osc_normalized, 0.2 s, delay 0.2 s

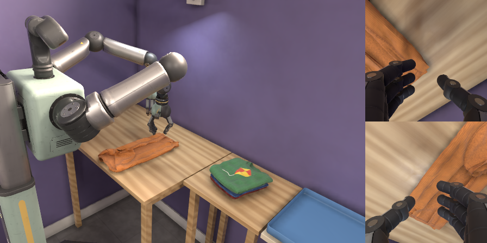R 525 -77 155, -1 4 -100, -67 74 4, 33, tips 0 -26 145, 23 25 147, 0 25 147, -23 25 147. L 635 133 154, 0 0 -100, 68 74 0, 33, tips 0 26 145, 23 -25 147, 0 -25 147, -23 -25 147. Base. Camera -235 -1030 788, 62 65 -43, 74 -67 6

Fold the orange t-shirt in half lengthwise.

[0.000, -0.009, -0.001, 0.000, 0.000, 0.000, 0.47, 0.000, 0.000, 0.000, 0.000, 0.000, 0.000, 0.000, 0.000, 0.000, 0.000, 0.000, 0.000, 0.000, -0.009, 0.001, 0.000, 0.000, 0.000, 0.47, 0.000, 0.000, 0.000, 0.000, 0.000, 0.000, 0.000, 0.000, 0.000, 0.000, 0.000, 0.000, -0.001, -0.001, -0.003]
